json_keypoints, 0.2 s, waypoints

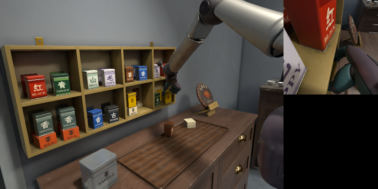R 724 -352 1010, 58 -6 -81, -10 -99 0, 47, tips 15 16 124, 24 79 125, 6 78 125, -10 42 56, -22 42 51. Base. Camera 99 472 1241, 70 -68 -22, -70 -71 -4
{"arm": {"points": [654.3, -344.4, 1107.8, 727.6, -318.3, 1010.4, 720.6, -385.4, 1010.5], "thumb": [14.7, 15.7, 124.5], "index": [24.0, 78.6, 125.5], "middle": [6.5, 77.6, 125.0], "ring": [-10.0, 42.4, 55.8], "little": [-21.9, 42.0, 50.8]}, "base": [0.0, 0.0, 0.000]}

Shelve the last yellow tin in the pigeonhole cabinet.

{"arm": {"points": [662.9, -345.5, 1103.5, 735.5, -326.9, 1006.2, 730.1, -379.1, 1006.3], "thumb": [16.2, 26.7, 123.5], "index": [23.0, 72.6, 125.0], "middle": [6.5, 72.6, 124.5], "ring": [-10.1, 43.0, 55.8], "little": [-21.2, 41.2, 51.4]}, "base": [0.0, -0.1, 0.000]}
